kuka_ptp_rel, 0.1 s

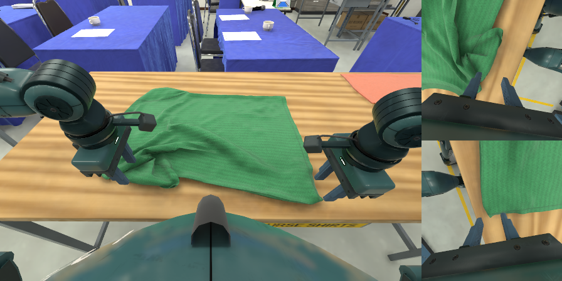R joints 93 76 -92 144 89 -90 -23, 286 -259 871, 5 -2 -100, 100 1 5, 39. L joints 106 58 -100 138 95 -86 -11, 316 191 894, 7 0 -100, -100 1 -7, 44. Torso joints 297. Base. Head 0 48. Camera 108 0 1223, 67 0 -74, 0 -100 0

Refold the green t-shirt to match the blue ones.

R: PTP_REL {A1 -0.62, A2 -0.30, A3 -0.42, A4 0.04, A5 -0.92, A6 0.48, A7 0.37}
L: PTP_REL {A1 -0.98, A2 0.07, A3 -0.59, A4 -0.27, A5 -1.38, A6 0.56, A7 -0.28}
